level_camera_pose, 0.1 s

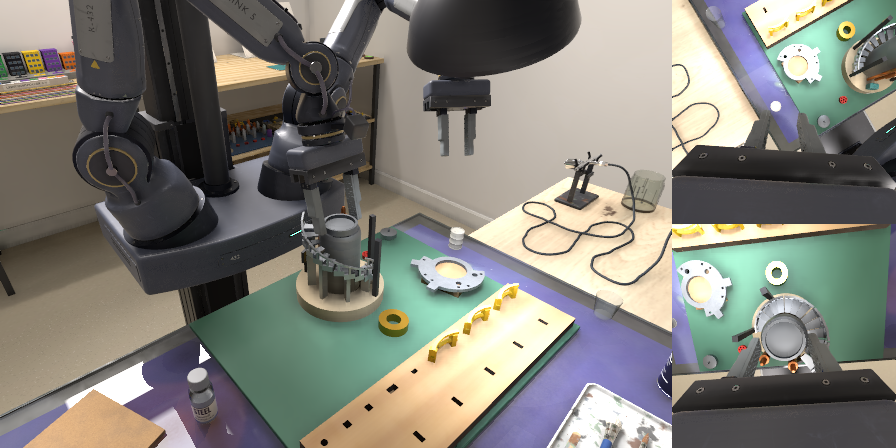R 3 338 589, 17 97 -19, -76 0 -65, 61. L 223 289 762, 4 91 -42, -100 0 -9, 35. Base. Camera 488, 0 51 86, 100 0 0
R501585397517597481424500435061 L556572440504591458400500491035 B500500500

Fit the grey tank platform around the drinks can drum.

R501584397517597481424500435061
